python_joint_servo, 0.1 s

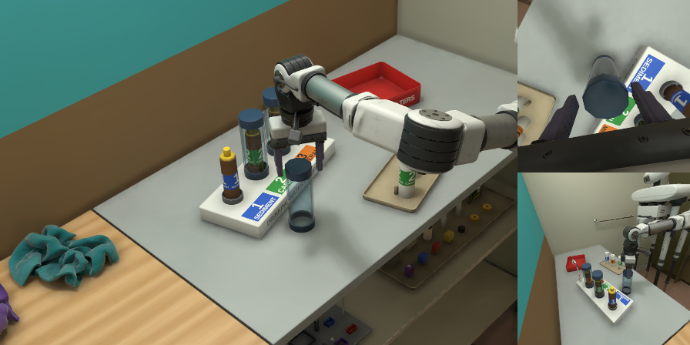R joints -89 108 91 105 73 84 -159, 641 279 1009, 1 0 -100, 59 81 1, 74. Torso joints 667. Base. Camera -278 1194 1949, 61 -53 -59, -70 -71 -8
arm.servo_j([-1.546, 1.889, 1.594, 1.835, 1.274, 1.460, -2.781])
arm.gripper.move(0.074)
torso.move(0.667)
base.move(0.000, 0.000, 0.000)

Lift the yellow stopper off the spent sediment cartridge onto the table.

arm.servo_j([-1.513, 1.939, 1.543, 1.739, 1.208, 1.529, -2.736])
